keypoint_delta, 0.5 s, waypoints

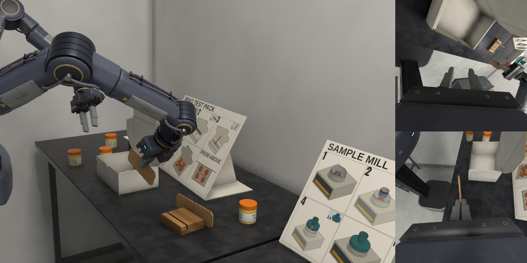R -145 417 1186, -51 71 49, 71 3 70, 2. L -362 384 1467, 26 75 -60, 77 -54 -34, 35. Base. Camera 587, 1 26 97, 100 -2 0

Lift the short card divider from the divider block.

R445473533459434521450433517 L503532477523439474520445440 B500500500
